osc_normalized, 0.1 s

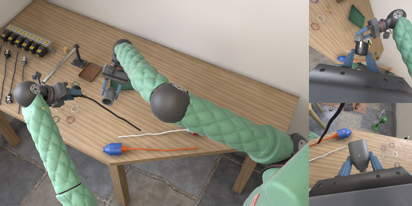R 834 -320 182, 13 60 -79, 95 14 27, 49. L 899 -176 332, -35 -64 -68, -71 -30 64, 34. Camera 354 462 1382, 19 -54 -82, -94 -33 0

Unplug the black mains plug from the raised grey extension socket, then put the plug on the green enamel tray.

[-0.048, -0.010, -0.136, -0.044, 0.069, -0.018, 0.46, 0.040, 0.020, 0.042, -0.008, -0.015, 0.024, 0.71]
